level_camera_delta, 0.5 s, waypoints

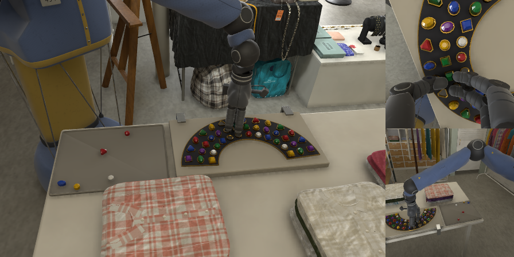R 157 708 820, -1 100 0, -18 0 -98, 5, tips 0 -15 159, 15 15 160, -15 9 158. Base. Camera 725, 2 66 75, 100 -3 0

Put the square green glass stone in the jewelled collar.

R500505500500500500498t500501499i500498499m500501500 B500500500
